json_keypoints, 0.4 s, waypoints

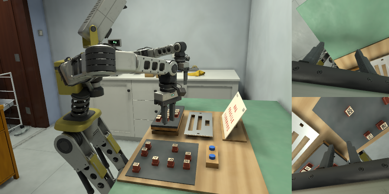R 428 -197 112, 0 0 -100, -59 -80 0, 32. L 455 323 153, 0 0 -100, 70 -71 0, 80. Base. Camera 505 -1027 448, -19 94 -28, 98 18 -5
{"right": {"points": [428.2, -197.3, 231.6, 443.5, -176.1, 111.6, 412.4, -218.1, 111.6]}, "left": {"points": [455.6, 323.2, 273.2, 490.6, 287.9, 153.1, 420.3, 359.0, 153.3]}, "base": [0.0, 0.0, 0.000]}

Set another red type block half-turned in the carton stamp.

{"right": {"points": [447.7, -243.9, 221.6, 472.8, -239.7, 101.5, 421.3, -248.5, 101.8]}, "left": {"points": [455.5, 323.1, 273.0, 490.5, 287.9, 152.9, 420.2, 359.0, 153.1]}}
